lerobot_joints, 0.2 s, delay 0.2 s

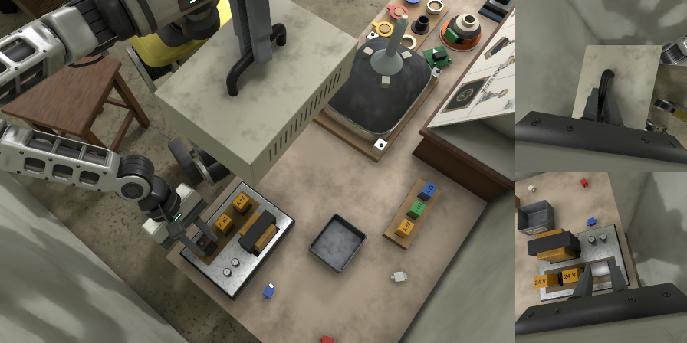R joints -45 121 28 123 -114 36 55, 468 -256 836, 54 17 -82, 30 -95 0, 27. L joints 132 -1 -66 61 -88 103 -9, 424 -78 1250, 54 -24 -81, -84 -26 -48, 12. Torso joints 287. Base. Camera 681 -221 1620, -33 16 -93, 55 83 -5
{"right_j1.pos": -44.6, "right_j2.pos": 121.1, "right_j3.pos": 28.1, "right_j4.pos": 123.2, "right_j5.pos": -113.8, "right_j6.pos": 35.7, "right_j7.pos": 54.8, "right_grip.pos": 24, "left_j1.pos": 131.8, "left_j2.pos": -1.5, "left_j3.pos": -65.9, "left_j4.pos": 61.1, "left_j5.pos": -88.1, "left_j6.pos": 102.6, "left_j7.pos": -9.3, "left_grip.pos": 11, "t1.pos": 286.7, "forward.pos": 0.0, "left.pos": 0.0, "turn_left.pos": 0.0}

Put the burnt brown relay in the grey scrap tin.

{"right_j1.pos": -34.1, "right_j2.pos": 120.0, "right_j3.pos": 23.6, "right_j4.pos": 124.9, "right_j5.pos": -104.3, "right_j6.pos": 37.4, "right_j7.pos": 47.5, "right_grip.pos": 0, "left_j1.pos": 131.9, "left_j2.pos": -1.5, "left_j3.pos": -65.8, "left_j4.pos": 61.2, "left_j5.pos": -88.1, "left_j6.pos": 102.6, "left_j7.pos": -9.2, "left_grip.pos": 0, "t1.pos": 287.4, "forward.pos": -0.1, "left.pos": 0.0, "turn_left.pos": 0.0}
